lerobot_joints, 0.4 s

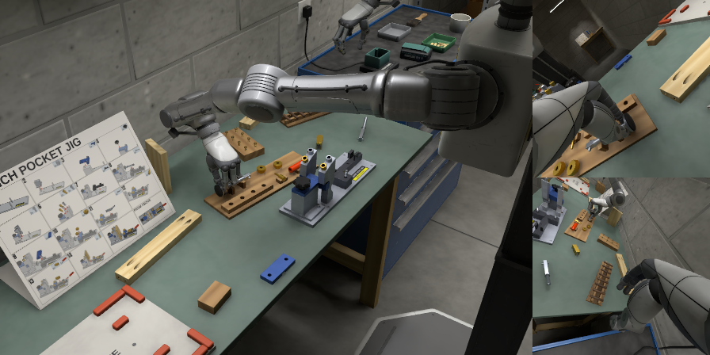R joints 58 88 -65 98 120 -49 -44, 609 -457 1057, 0 0 -100, 57 82 0, 51, tips 13 17 134, 25 85 136, 7 85 135, -11 44 71. L joints 80 24 -128 30 -43 98 -4, 640 232 888, -5 1 -100, 97 -24 -5, 0, tips 16 -38 135, 18 -58 136, 7 -47 80, -11 -44 71. Torso joints 816. Base. Camera -129 1173 1806, 45 -67 -59, -83 -55 0
{"right_j1.pos": 58.1, "right_j2.pos": 88.0, "right_j3.pos": -65.0, "right_j4.pos": 97.6, "right_j5.pos": 120.1, "right_j6.pos": -49.1, "right_j7.pos": -44.0, "right_grip.pos": 50, "right_thumb_x.pos": 13.1, "right_thumb_y.pos": 17.0, "right_thumb_z.pos": 133.9, "right_index_x.pos": 25.1, "right_index_y.pos": 84.9, "right_index_z.pos": 135.8, "right_middle_x.pos": 6.7, "right_middle_y.pos": 84.6, "right_middle_z.pos": 135.2, "right_ring_x.pos": -10.9, "right_ring_y.pos": 43.6, "right_ring_z.pos": 71.2, "left_j1.pos": 79.8, "left_j2.pos": 24.0, "left_j3.pos": -128.1, "left_j4.pos": 29.6, "left_j5.pos": -42.9, "left_j6.pos": 98.0, "left_j7.pos": -4.0, "left_grip.pos": 0, "left_thumb_x.pos": 16.4, "left_thumb_y.pos": -37.7, "left_thumb_z.pos": 134.8, "left_index_x.pos": 17.8, "left_index_y.pos": -57.8, "left_index_z.pos": 136.1, "left_middle_x.pos": 6.8, "left_middle_y.pos": -46.9, "left_middle_z.pos": 80.2, "left_ring_x.pos": -10.7, "left_ring_y.pos": -43.8, "left_ring_z.pos": 71.3, "t1.pos": 816.4, "forward.pos": 0.0, "left.pos": 0.0, "turn_left.pos": 0.0}

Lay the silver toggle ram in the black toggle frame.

{"right_j1.pos": 58.0, "right_j2.pos": 88.1, "right_j3.pos": -65.0, "right_j4.pos": 97.7, "right_j5.pos": 120.1, "right_j6.pos": -49.0, "right_j7.pos": -44.0, "right_grip.pos": 49, "right_thumb_x.pos": 13.0, "right_thumb_y.pos": 16.3, "right_thumb_z.pos": 133.9, "right_index_x.pos": 25.1, "right_index_y.pos": 84.8, "right_index_z.pos": 135.8, "right_middle_x.pos": 6.8, "right_middle_y.pos": 84.9, "right_middle_z.pos": 135.2, "right_ring_x.pos": -10.9, "right_ring_y.pos": 43.6, "right_ring_z.pos": 71.3, "left_j1.pos": 80.7, "left_j2.pos": 24.8, "left_j3.pos": -127.8, "left_j4.pos": 31.4, "left_j5.pos": -43.1, "left_j6.pos": 97.7, "left_j7.pos": -3.2, "left_grip.pos": 0, "left_thumb_x.pos": 18.5, "left_thumb_y.pos": -61.4, "left_thumb_z.pos": 125.6, "left_index_x.pos": 21.9, "left_index_y.pos": -35.2, "left_index_z.pos": 125.9, "left_middle_x.pos": 6.8, "left_middle_y.pos": -47.0, "left_middle_z.pos": 75.2, "left_ring_x.pos": -10.7, "left_ring_y.pos": -43.9, "left_ring_z.pos": 66.6, "t1.pos": 816.5, "forward.pos": 0.1, "left.pos": 0.0, "turn_left.pos": 0.0}
